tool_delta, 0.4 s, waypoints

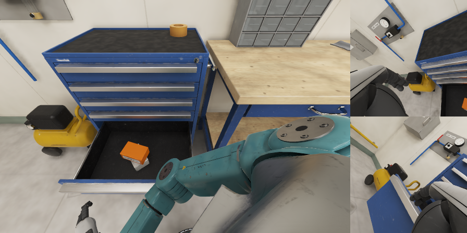R -288 593 38, -24 91 35, -61 -42 67, 96, tips 15 -16 121, 21 110 122, 4 110 123. L -202 -121 150, 0 100 0, 71 0 -71, 96, tips 15 12 123, 21 -106 124, 4 -106 125. Head -45 46. Camera 789, 0 72 70, 100 0 0

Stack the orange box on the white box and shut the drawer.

R496486544500501500500t500500500i500500500m500501500 L500500500 E503500
